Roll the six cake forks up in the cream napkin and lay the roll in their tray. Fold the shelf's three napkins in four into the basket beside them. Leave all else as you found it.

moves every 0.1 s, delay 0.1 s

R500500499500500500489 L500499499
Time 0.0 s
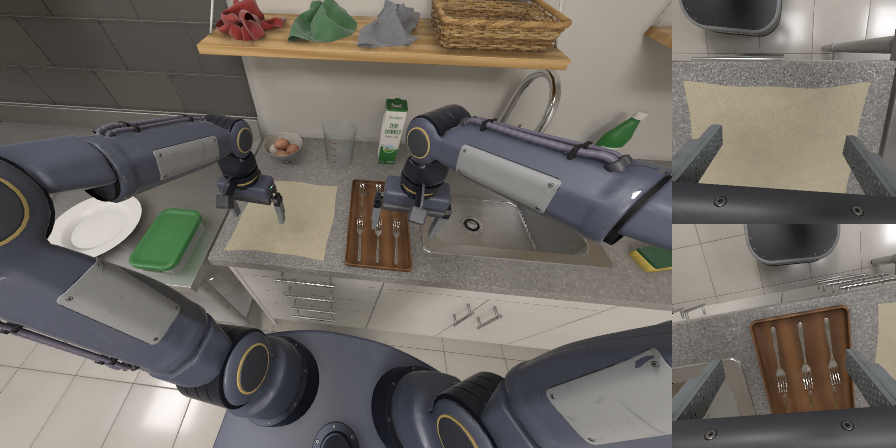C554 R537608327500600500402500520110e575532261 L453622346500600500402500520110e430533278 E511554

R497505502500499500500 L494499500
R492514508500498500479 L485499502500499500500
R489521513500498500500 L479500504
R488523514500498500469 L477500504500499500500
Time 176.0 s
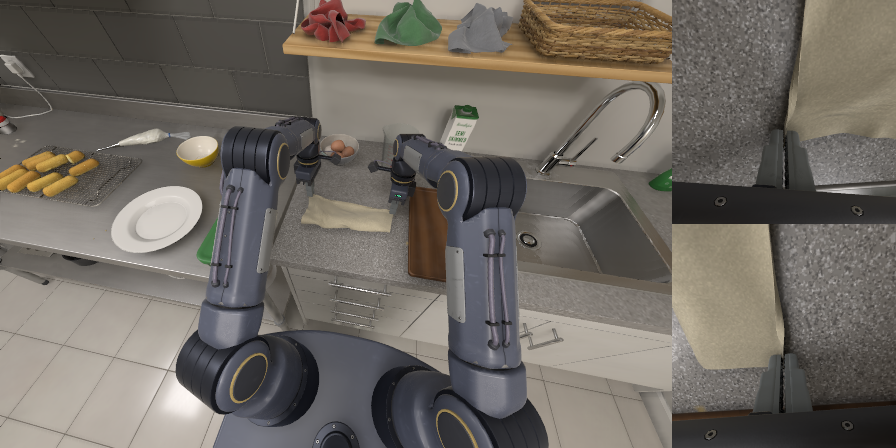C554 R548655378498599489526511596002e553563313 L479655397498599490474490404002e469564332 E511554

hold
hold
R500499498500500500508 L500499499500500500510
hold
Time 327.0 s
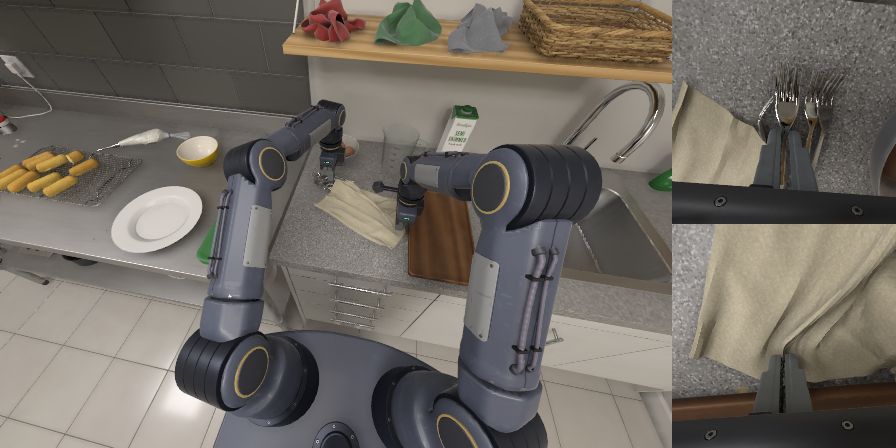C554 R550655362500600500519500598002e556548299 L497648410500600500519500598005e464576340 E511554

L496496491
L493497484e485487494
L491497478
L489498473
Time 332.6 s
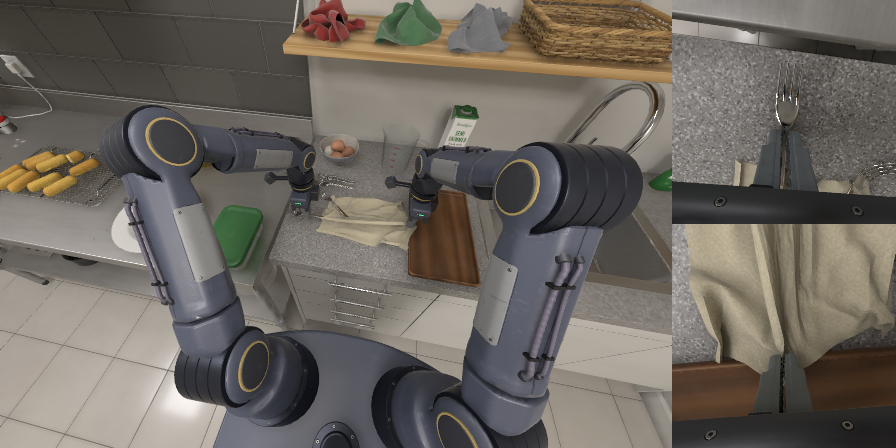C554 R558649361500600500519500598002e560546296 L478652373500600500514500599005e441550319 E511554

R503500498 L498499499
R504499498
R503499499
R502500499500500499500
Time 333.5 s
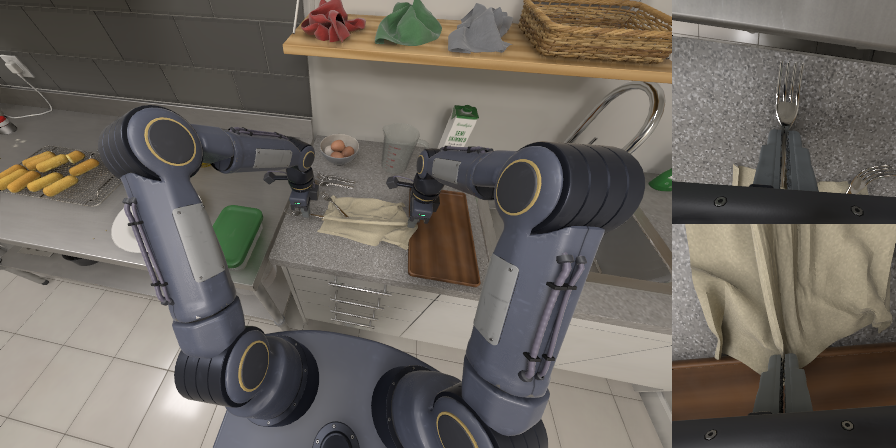C554 R558649360500600500519500598002e560546296 L478652373501600500514500599005e440550319 E511554

R503500499
L499499499
R502499499 L499499499
hold
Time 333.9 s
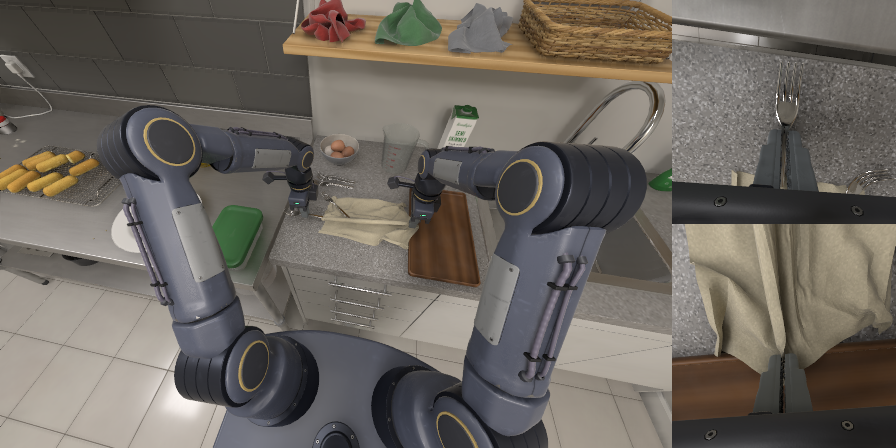C554 R559649360500600500519500598002e561546296 L477652373500600500514500599005e440550319 E511554

R502499498 L499499499
hold
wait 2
L498499500
hold
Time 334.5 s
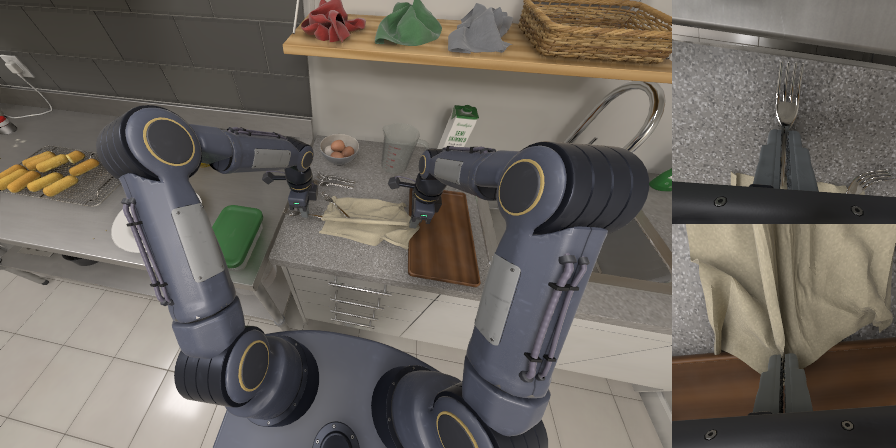C554 R560649360500600500519500598002e561545296 L477652373500600500514500599005e440550319 E511554

R502499499 L497499500
hold
L497499499
R502500499
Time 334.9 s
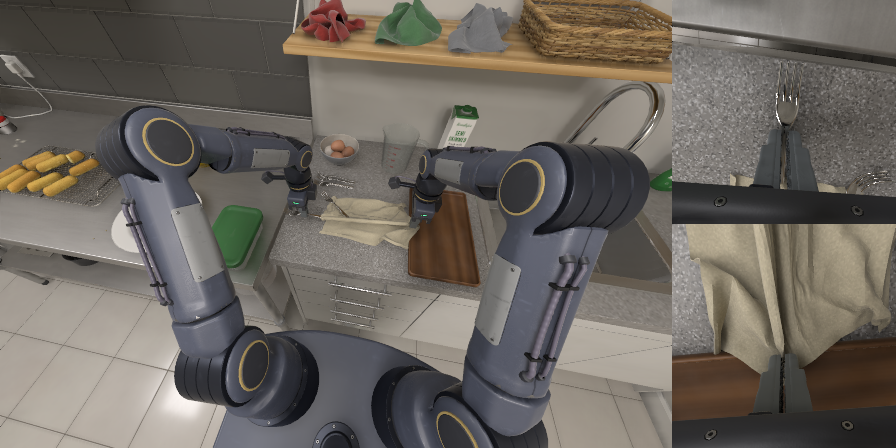C554 R560649360500600500519500598002e561545296 L476652373501600500514500599005e440550319 E511554

R503500499 L497500500
L496500500
R503499498 L496499500
hold
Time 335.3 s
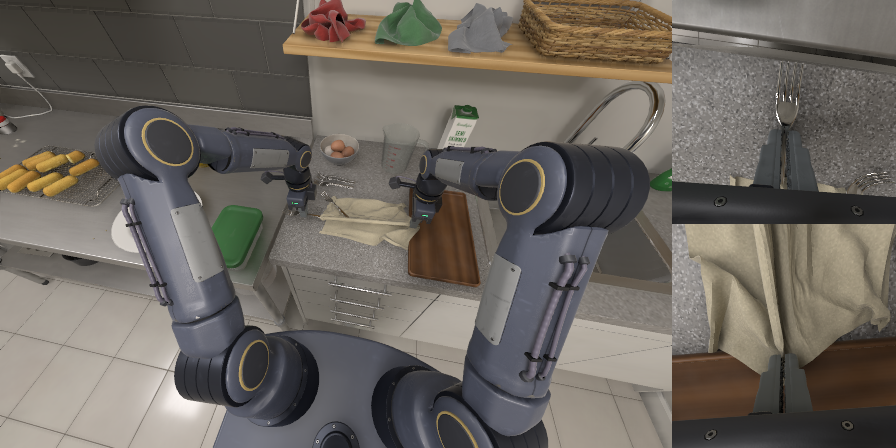C554 R560649360500600500519500598002e561546296 L476652373501600500514500599005e439550318 E511554

L498499500
R502499499 L497499500
hold
R502499499 L497499499
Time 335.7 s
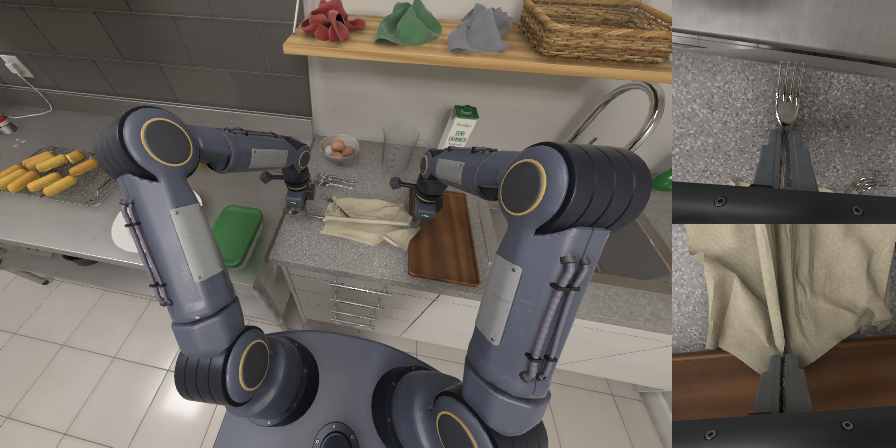C554 R560649360500600500519500598002e561545296 L475652373501600500514500599005e439550318 E511554

hold
hold
hold
L497499500
L496499500
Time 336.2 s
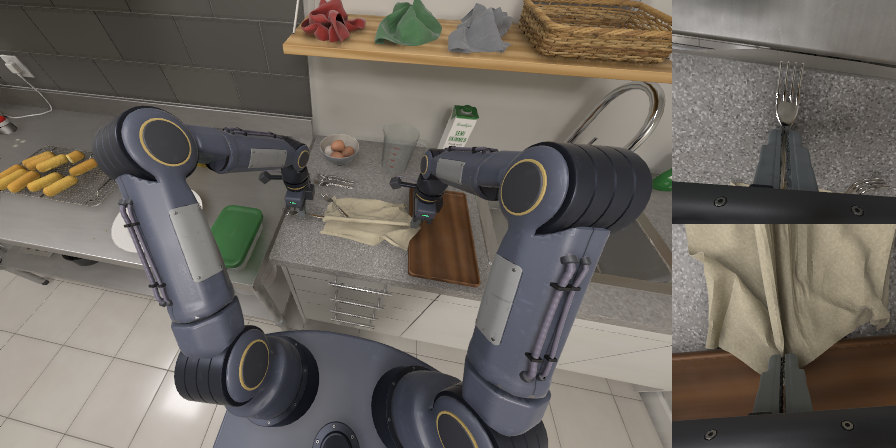C554 R560649360500600500519500598002e561545296 L475652373501600500514500599005e439550318 E511554

L495499500
R500499499 L498499500
L498499499
L498499499
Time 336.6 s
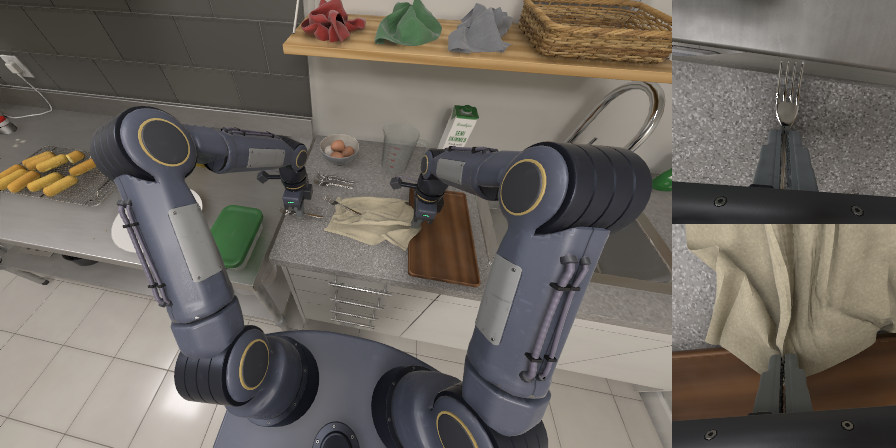C554 R561649360500600500519500598002e561545296 L473652374500600500514500599005e438550318 E511554

L498499499
L497499500
L497499500
L497499500
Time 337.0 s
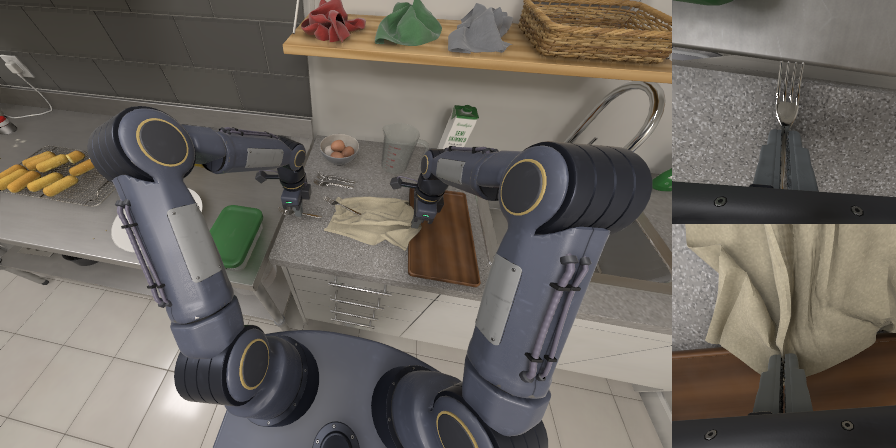C554 R561649360500600500519500598002e561545296 L472652374500600500514500599005e438550318 E511554

L498499499
L498499499
L498499499
hold
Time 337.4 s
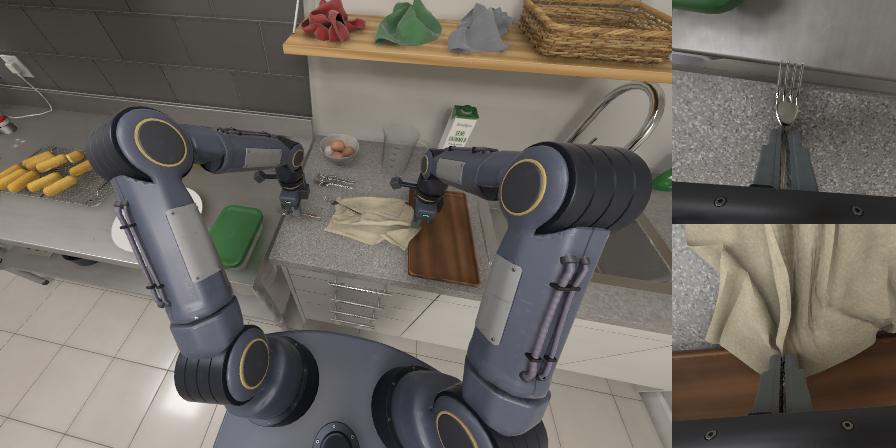C554 R561649360500600500519500598002e561545296 L471652374500600500514500599005e437550318 E511554

hold
L501499499
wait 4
L500494499
L500490499
L501489499
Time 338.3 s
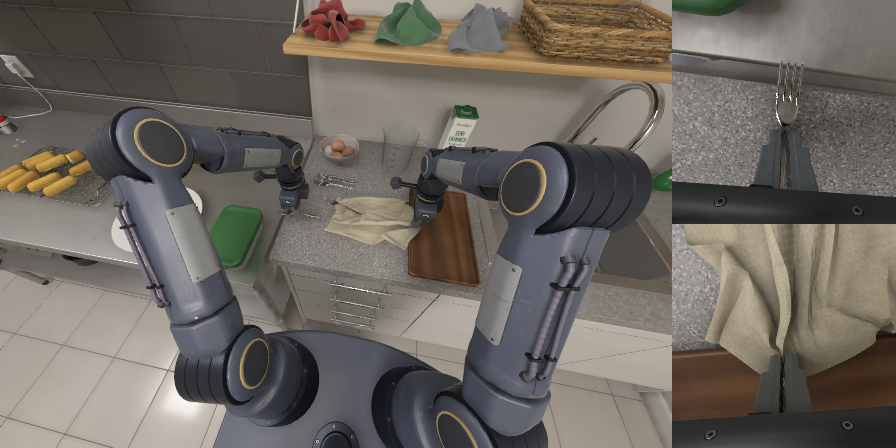C554 R561649360500600500519500598002e561545295 L470652374500600500514500599005e437550317 E511554

L500490499
L500492499
L501495500
L505497504
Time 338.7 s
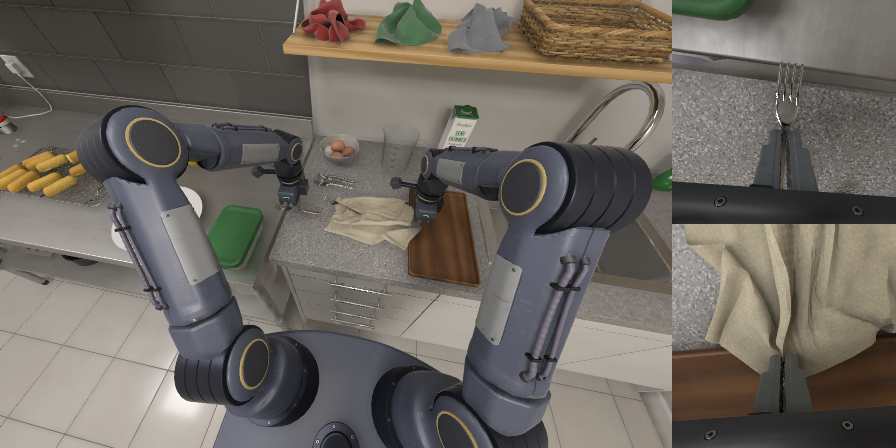C554 R561649360500600500519500598002e561545296 L470648374500600500514500599005e437548316 E511554

L509499510
L516500518500501500500
L523500526
L529500533501502500500
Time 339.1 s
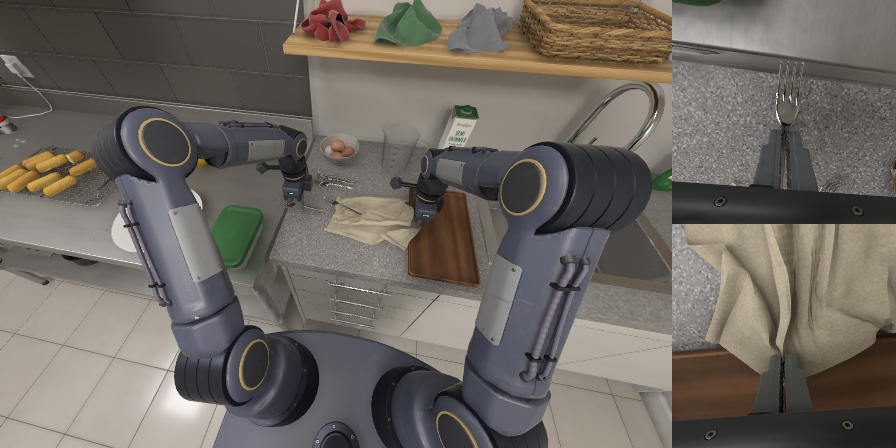C554 R561649360500600500519500598002e561545296 L474647379500600500515500599005e439551319 E511554

L532500537
L533500538
L533501538500501500500
L530501535
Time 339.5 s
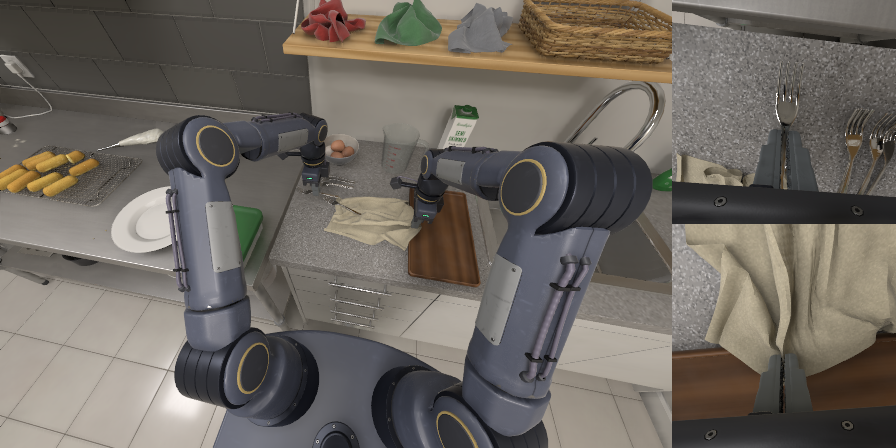C554 R561649360500600500519500598002e561545295 L487647394500600500517500599005e450561330 E511554

L526501531501501500500
L519501522501501500500
L512501514501501500500
L506502507501501500500
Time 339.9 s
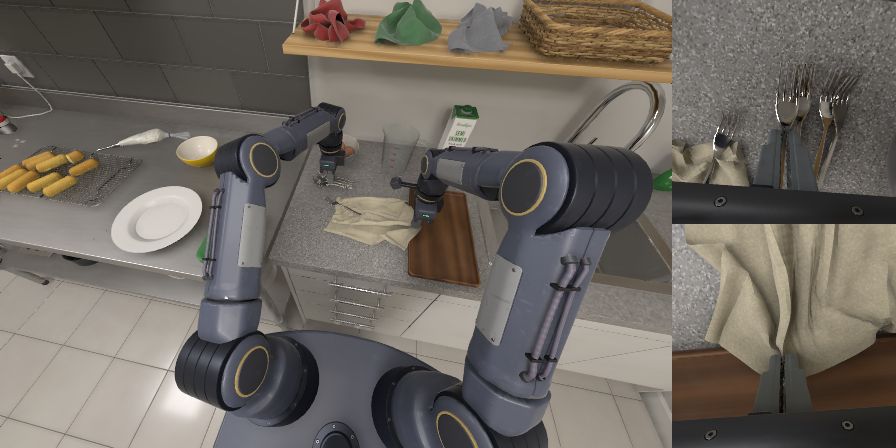C554 R561649360500600500519500598002e561545295 L498649407500600499518501598005e462574339 E511554

L501504502
L499506499
L499508499
L500509499
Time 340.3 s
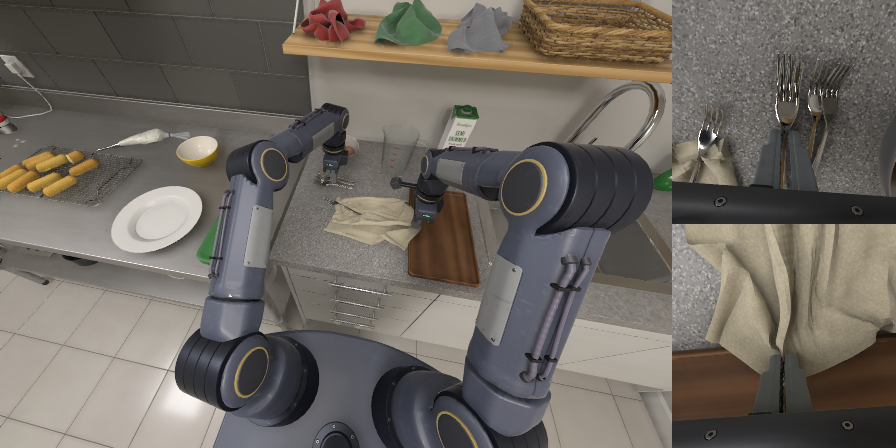C554 R561649360500600500519500598002e561545295 L499651409500600500519500598005e464577340 E511554

L500509499
L500506499
hold
hold
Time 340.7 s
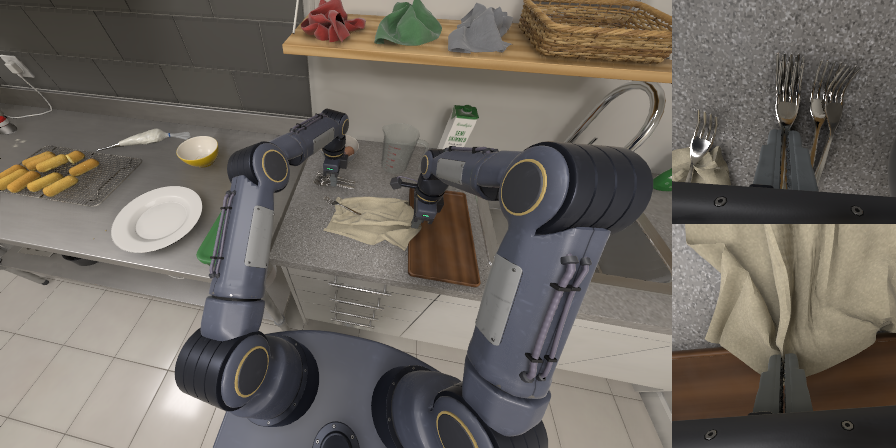C554 R561649360500600500519500598002e561545295 L499654409500600500519500598005e464578341 E511554

L500500498500500500510
L500500498500500500509
hold
hold
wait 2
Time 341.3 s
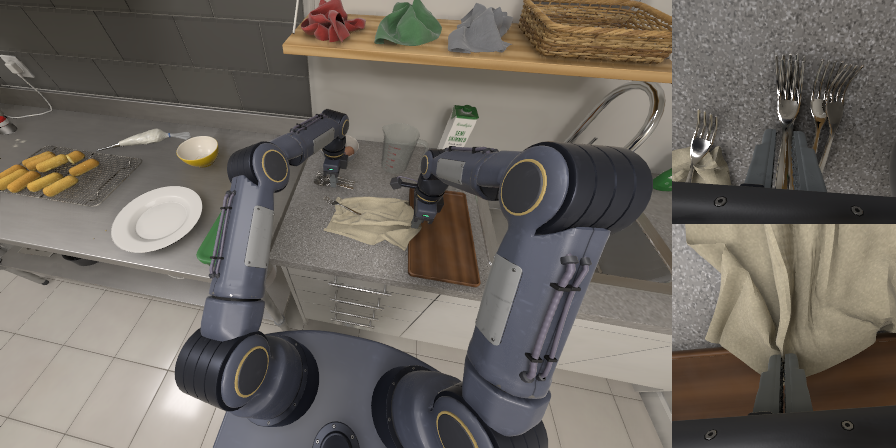C554 R561649360500600500519500598002e561545295 L500654409500600500519500598014e464578341 E511554

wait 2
L499490499
L499481499
L500479499
L501486497500501500500
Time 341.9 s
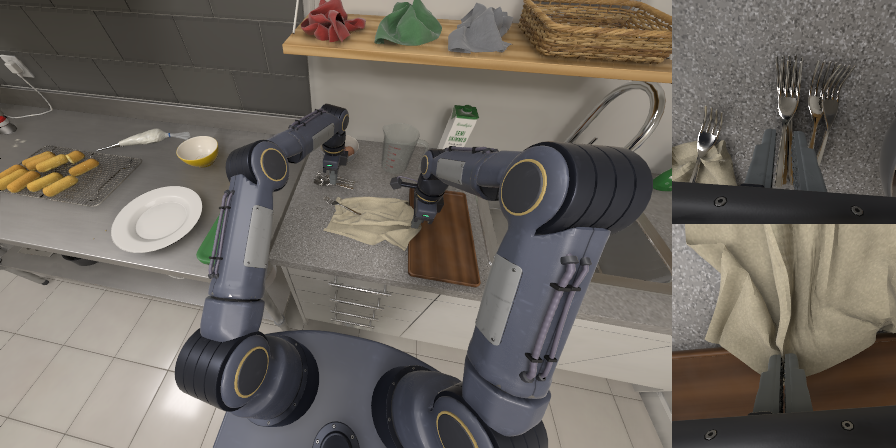C554 R561649360500600500519500598002e561545295 L499650409500600500519500598014e464577340 E511554

L503492491500505500500
L505498483500509500500
L509500471500512500500
L511500462500512500500
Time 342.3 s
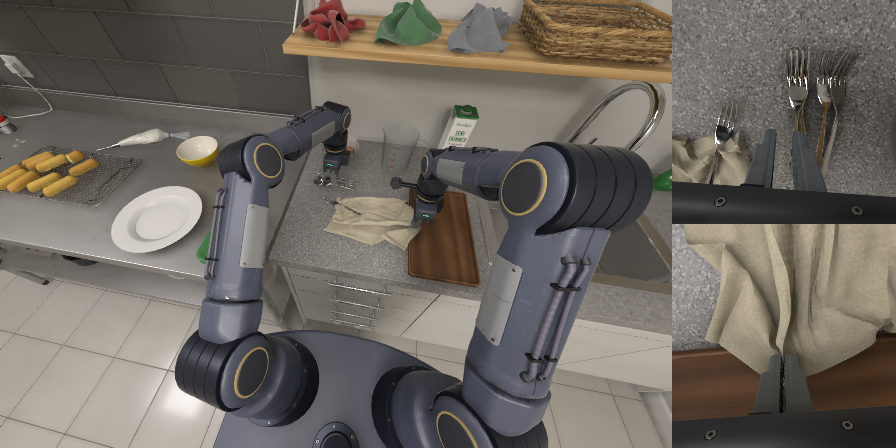C554 R561649360500600500519500598002e561545295 L501647404500600500528500596014e463573338 E511554

L513500457500512500500
L513501458500512500500
L510501467500512500500
L507502476500512500500
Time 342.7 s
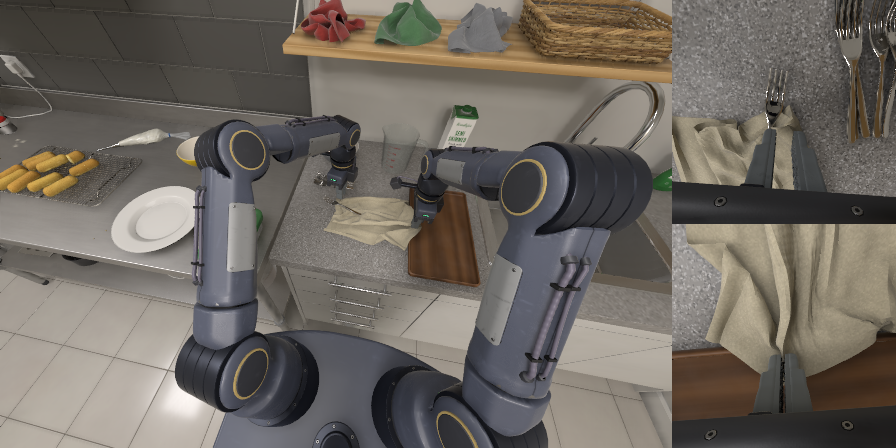C554 R561649360500600500519500598002e561545295 L506648388500600500545500589014e459562332 E511554

L503503488
L501506495
L500508499
L500511499
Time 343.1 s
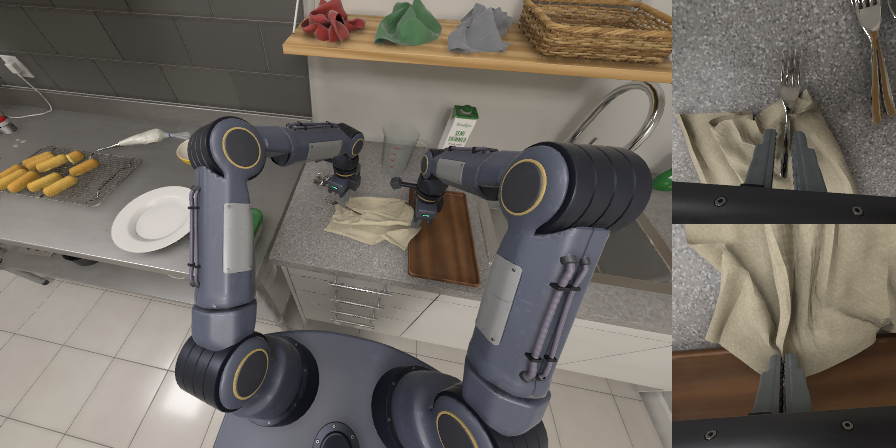C554 R561649360500600500519500598002e561545295 L508650383500600501552500585014e458560330 E511554

L500513499
L500514499
L500509499500501500500
hold
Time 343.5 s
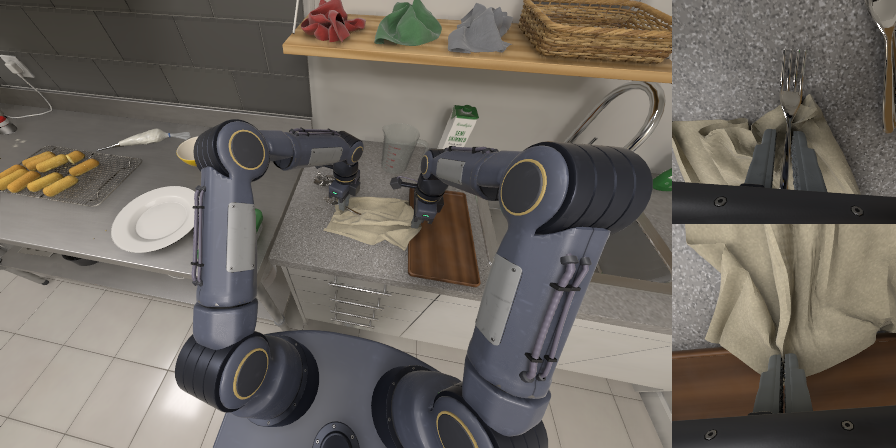C554 R561649360500600500519500598002e561545295 L508656383500600500552500586014e459562332 E511554

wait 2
L499499500500500500494
hold
L500499499500500499494
hold
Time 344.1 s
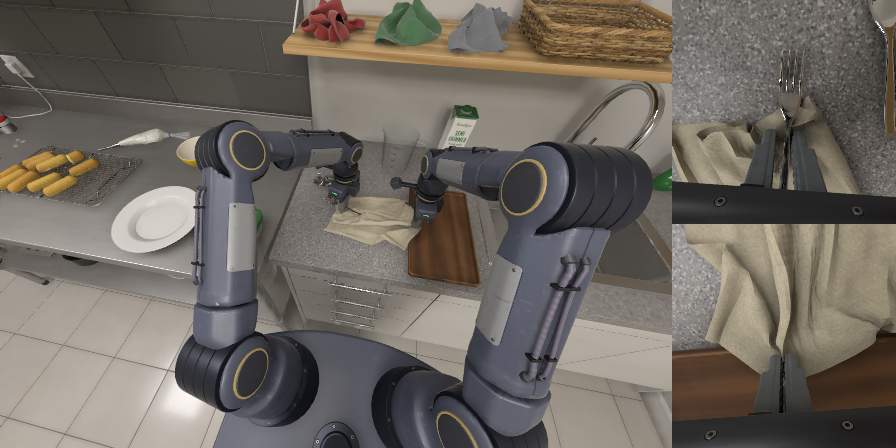C554 R561649360500600500519500598002e561545295 L507656383500600500553500585014e459562332 E511554

L500499499500499500497
hold
hold
hold
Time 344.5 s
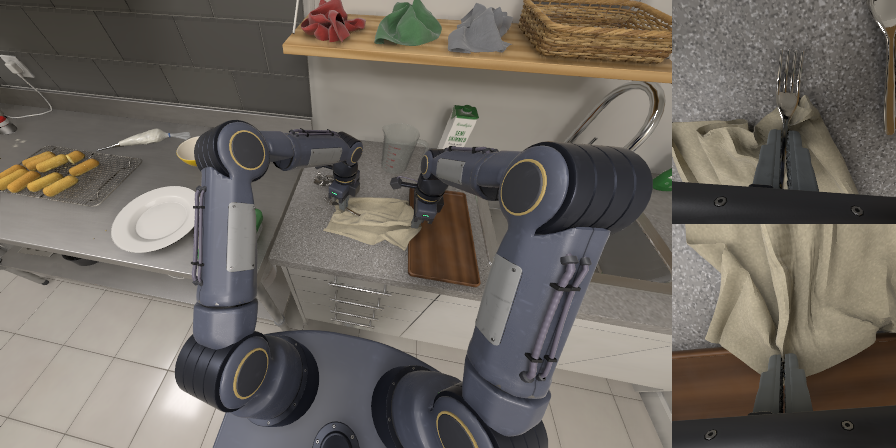C554 R561649360500600500519500598002e561545295 L508656383500600500552500586005e459562332 E511554

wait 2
L498498500
L497496500
L496494501
L495494502
L494494503
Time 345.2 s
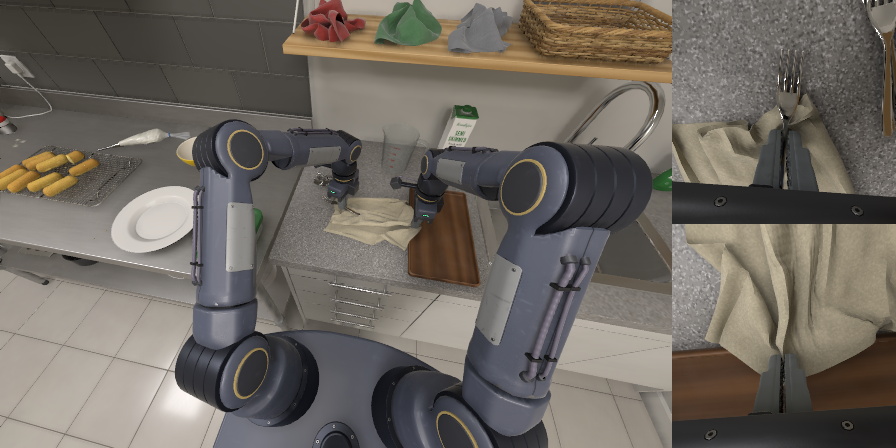C554 R561649360500600500519500598002e561545295 L507655384500600500552500585005e458562332 E511554

L494493503
L493493503
L492493504
L490493505
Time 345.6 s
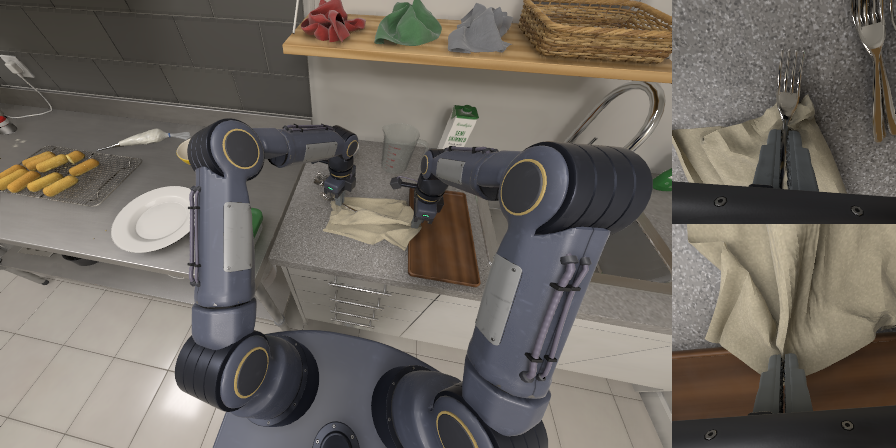C554 R561649360500600500519500598002e561545295 L504652386500600500552500585005e457561331 E511554

L490492505
L489492505
L489493506
L492495504
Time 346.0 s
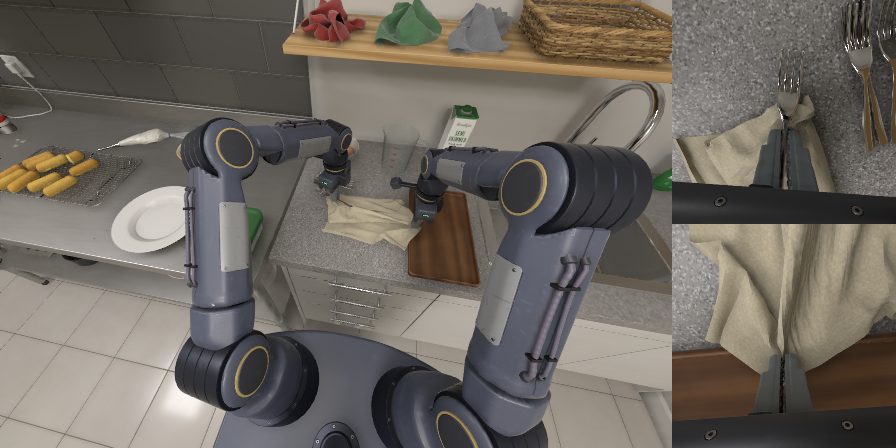C554 R561649360500600500519500598002e561545295 L500649388500600500552500586005e455561331 E511554

hold
hold
L499499499
hold
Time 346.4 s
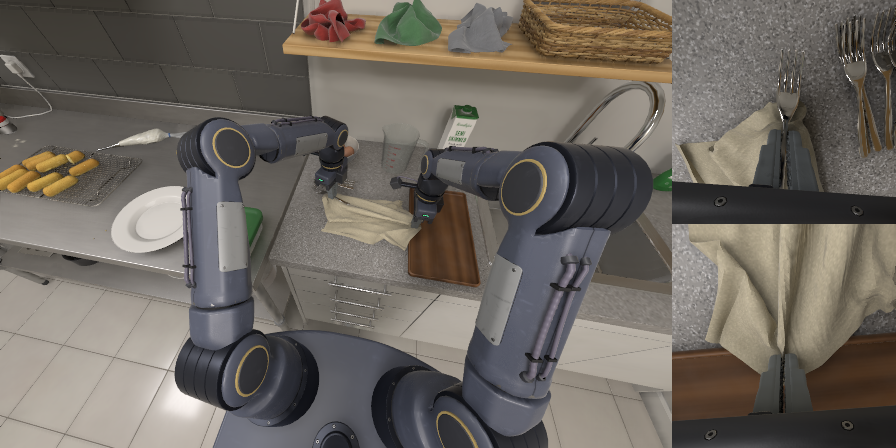C554 R561649360500600500519500598002e561545295 L498648389500600500552500585005e454561331 E511554

hold
hold
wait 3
L497497500
L495494502
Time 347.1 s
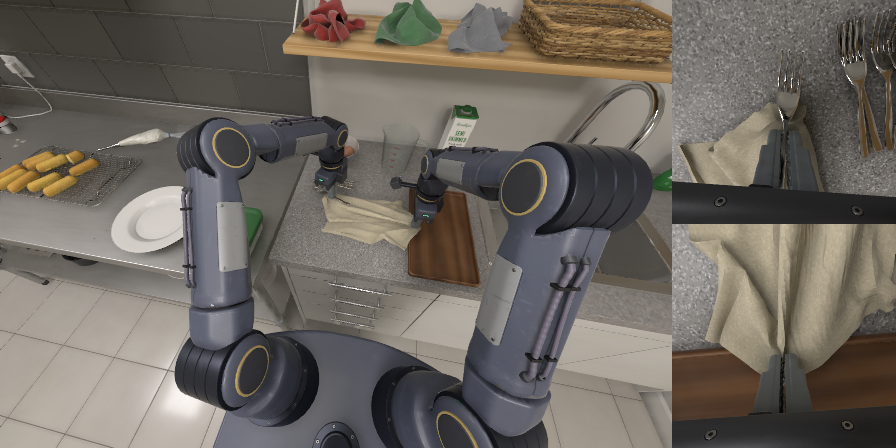C554 R561649360500600500519500598002e561545295 L498648389500600500552500585005e454561331 E511554

L495493502
L495493502
L494493502
L494493503
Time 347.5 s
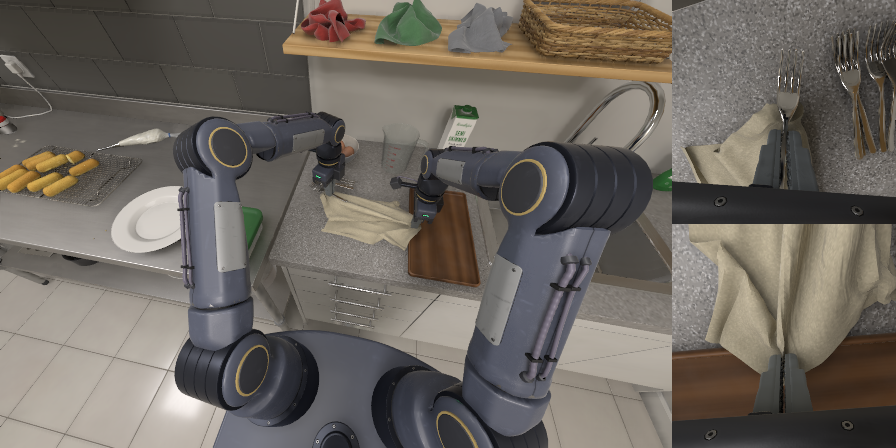C554 R561649360500600500519500598002e561545295 L496646390500600500552500585005e453560330 E511554

L494494502
L494494502
L496493502
L496493502
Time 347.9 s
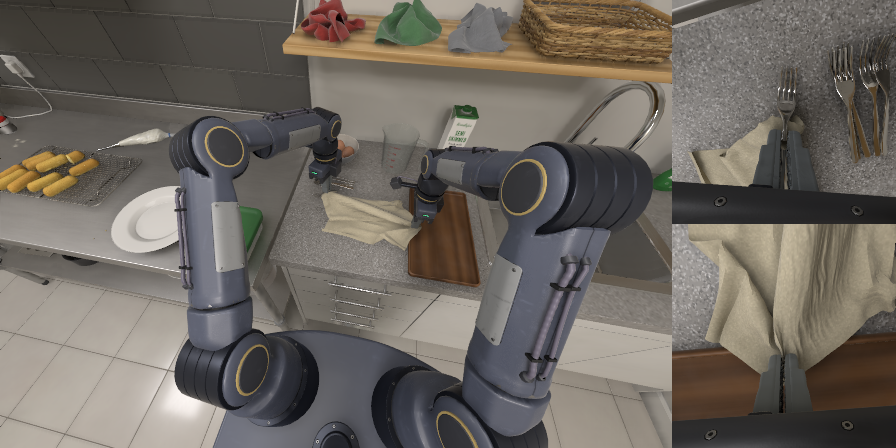C554 R561649360500600500519500598002e561545295 L494643392500600500552500585006e452560330 E511554

hold
hold
hold
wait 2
L499507499
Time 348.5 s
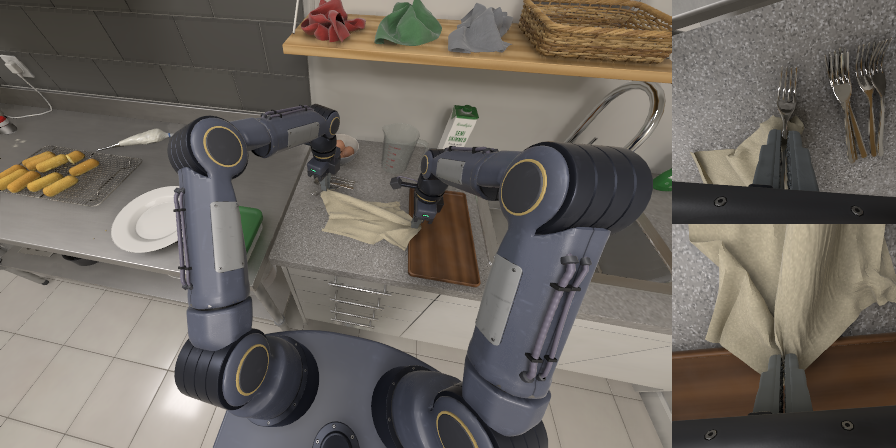C554 R561649360500600500519500598002e561545295 L493642392500600500552500585006e451560330 E511554

L499515499
L499518499
L500515499
L500513499
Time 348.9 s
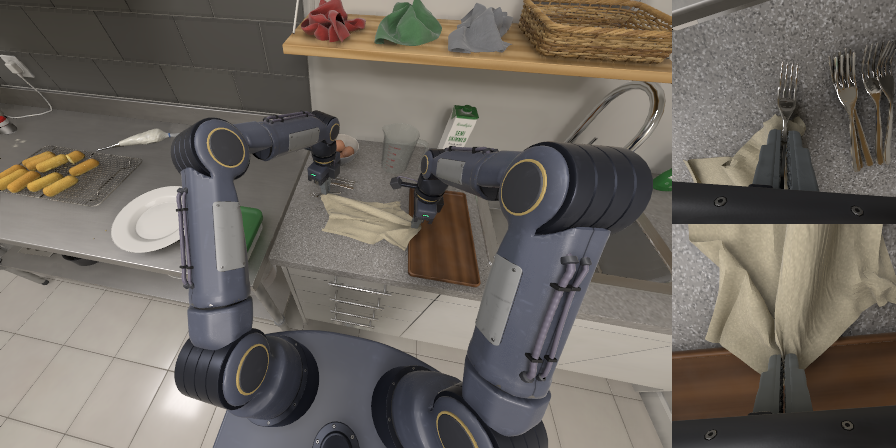C554 R561649360500600500519500598002e561545295 L493647392500600500552500585006e451561331 E511554

L500511499
L500508499
hold
hold
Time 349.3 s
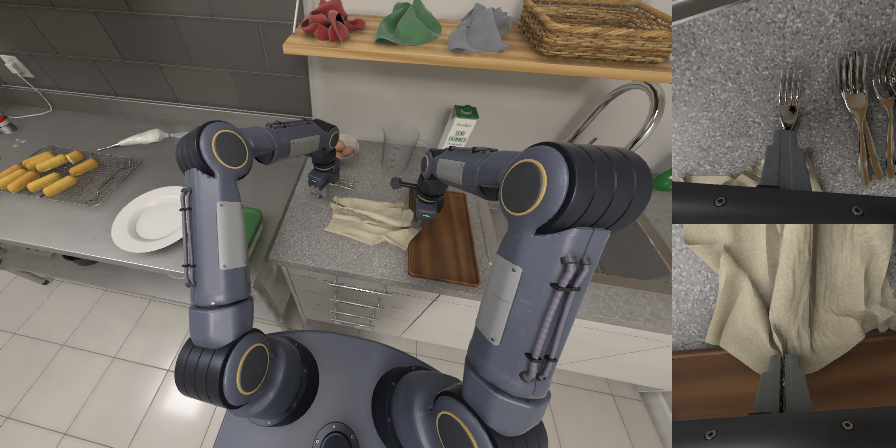C554 R561649360500600500519500598002e561545295 L493652392500600500552500586000e452563333 E511554

hold
L503500498500499500520
L506500498500497500519
L506500498500497500500
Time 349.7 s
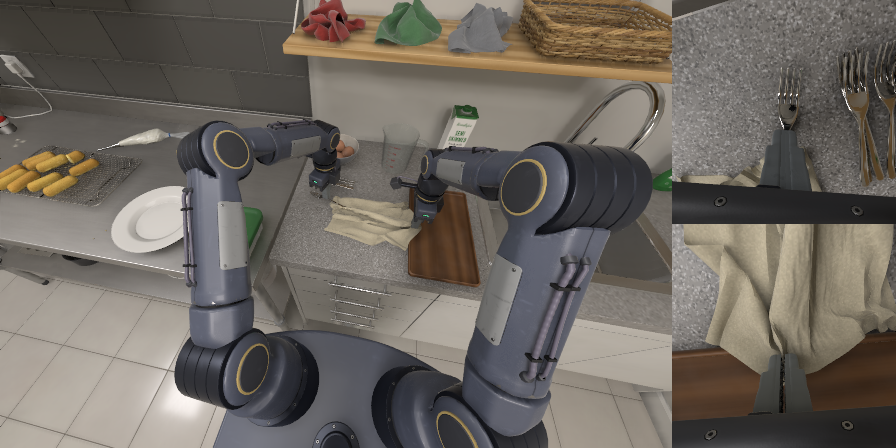C554 R561649360500600500519500598002e561545295 L493653392500600500551500586000e452563333 E511554

L504500498500497500500
L501501499
L500502499
L500503499
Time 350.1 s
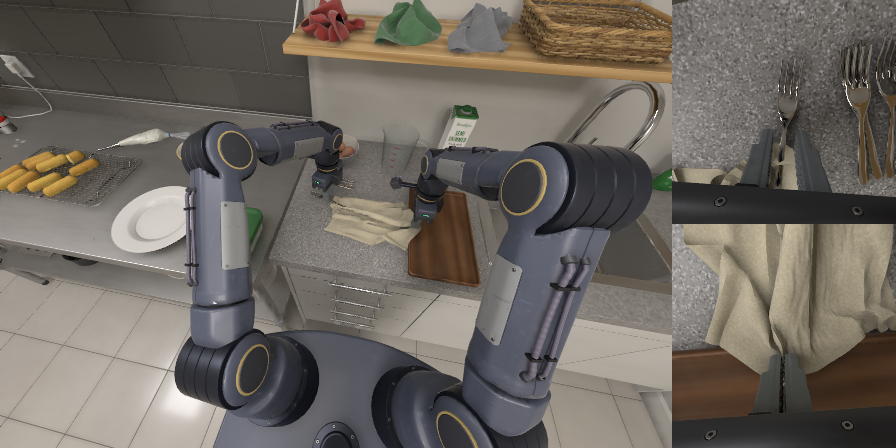C554 R561649360500600500519500598002e561545295 L495653392500600500548500588019e453564333 E511554

L500505499
L500506499
L500506499
L500504499
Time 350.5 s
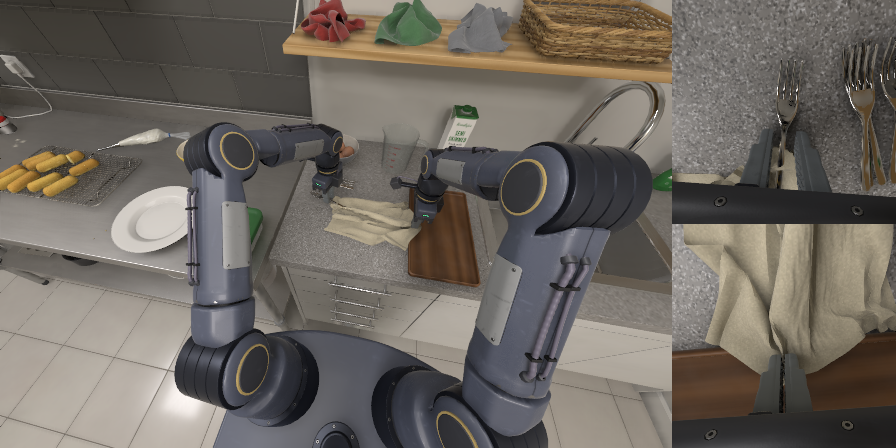C554 R561649360500600500519500598002e561545295 L495656392500600500548500588019e453565334 E511554

hold
hold
hold
L500499499501500500491
hold
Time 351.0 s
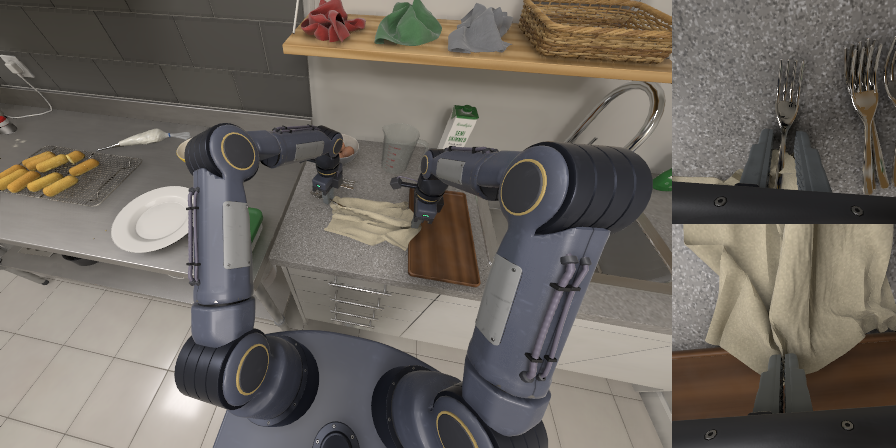C554 R561649360500600500519500598002e561545295 L495657392500600500548500588019e454565334 E511554

hold
L500499499500500500493
L500499499500500500496
L500499499500500500497
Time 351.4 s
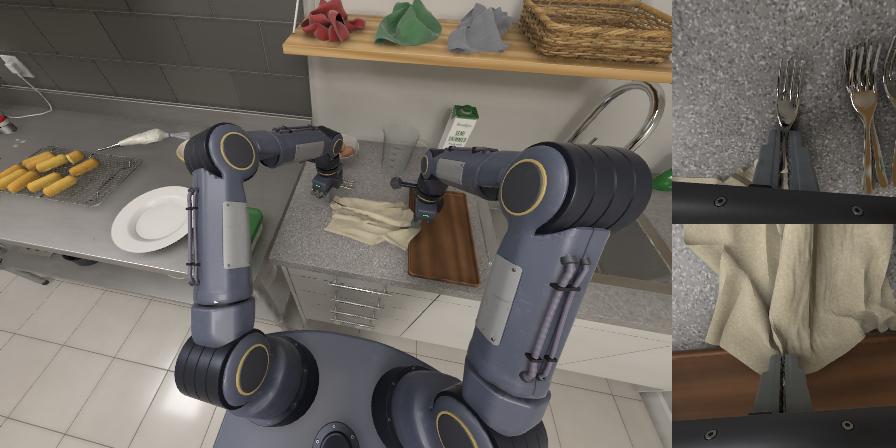C554 R561649360500600500519500598002e561545295 L495657392500600500548500588006e453565334 E511554

hold
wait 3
L498498500
L496498501
L494497501
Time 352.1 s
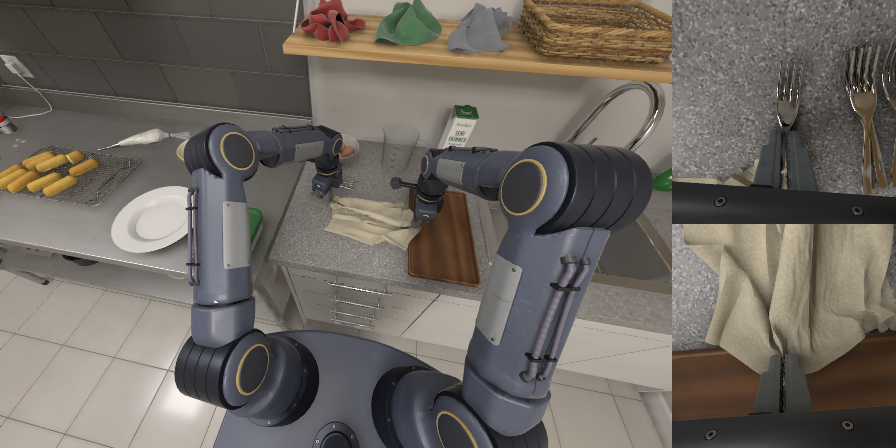C554 R561649360500600500519500598002e561545295 L494656392500600500548500588005e453565334 E511554

L494497502
L494497502
L493497503
L492497504
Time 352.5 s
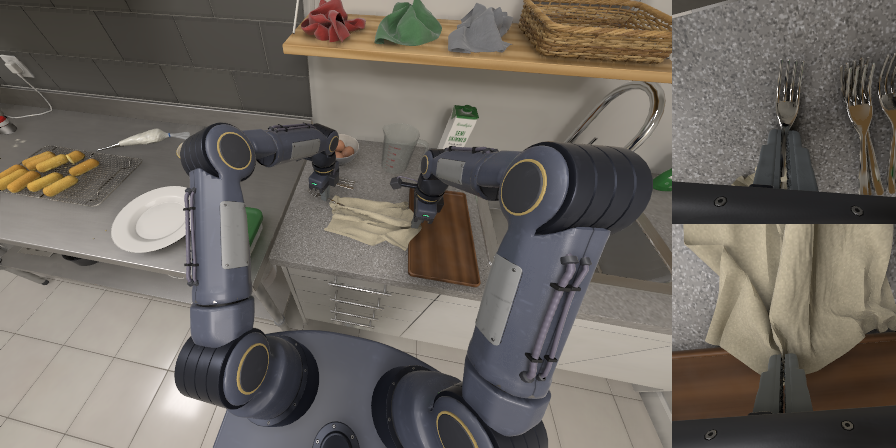C554 R561649360500600500519500598002e561545295 L492656394500600500548500588005e452565334 E511554

L491497504
L491497504
L490497504
L489497504
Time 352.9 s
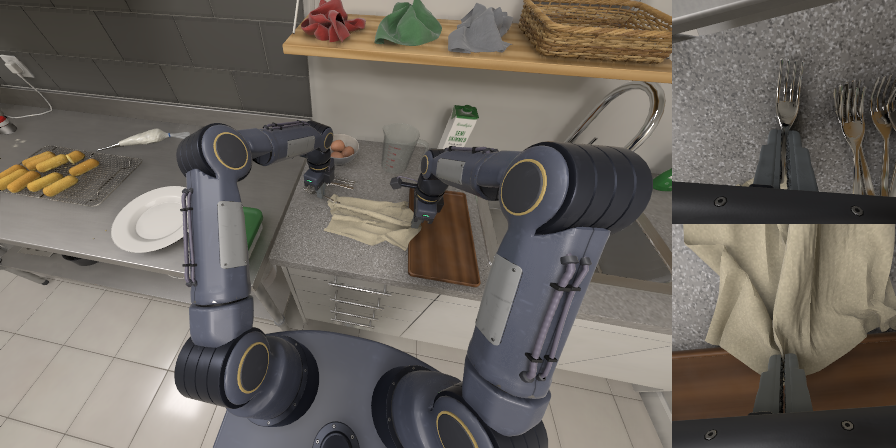C554 R561649360500600500519500598002e561545295 L488655396500600500548500588005e450565334 E511554

L488497505
L488497506
L488497506
L492497503
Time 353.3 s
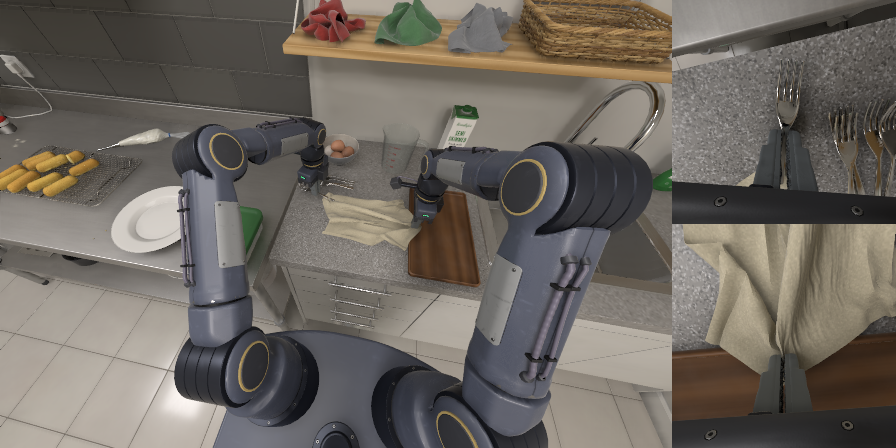C554 R561649360500600500519500598002e561545295 L483654398500600500548500588005e448566334 E511554

hold
L499499499
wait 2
L498499500
L497499501
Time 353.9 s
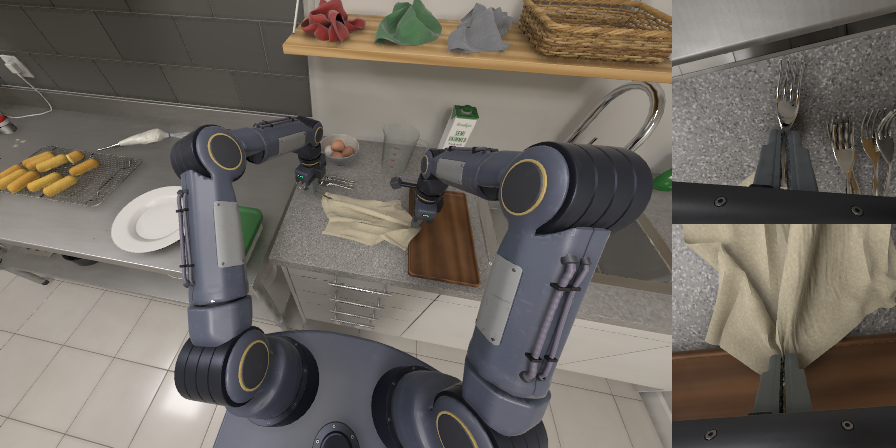C554 R561649360500600500519500598002e561545295 L482654399500600500548500588005e447566334 E511554

L496499501
L495499501
L495499502
L495499502
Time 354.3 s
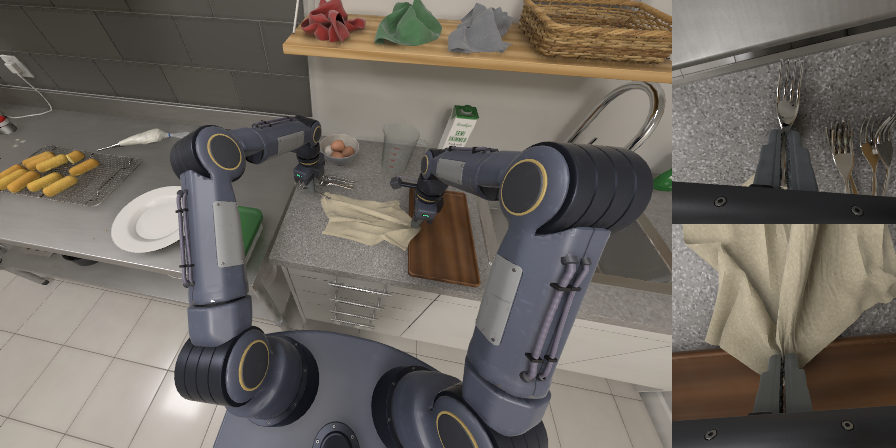C554 R561649360500600500519500598002e561545295 L480654400500600500548500588005e447566334 E511554

L495499502
L496499501
L496499501
L496499501
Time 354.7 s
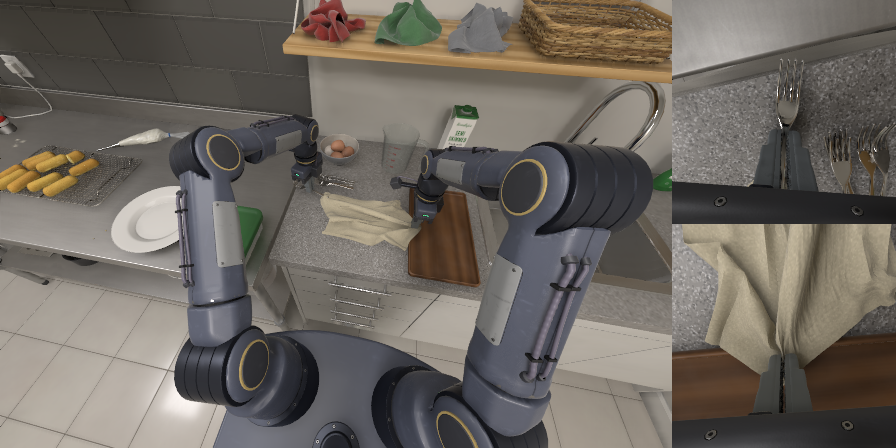C554 R561649360500600500519500598002e561545295 L479653401500600500548500588005e446567334 E511554

L496499501
L496499501
L495499502
L495499502
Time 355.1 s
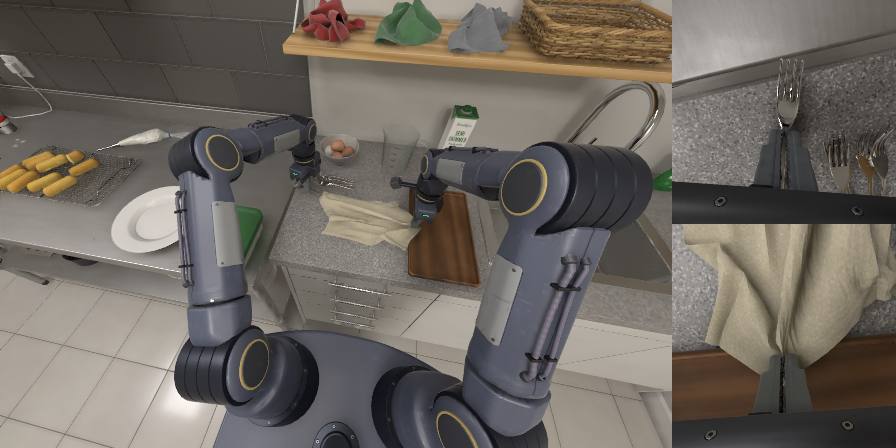C554 R561649360500600500519500598002e561545295 L477653402500600500548500588005e446567335 E511554

L495499502
L495499502
L495499501
hold
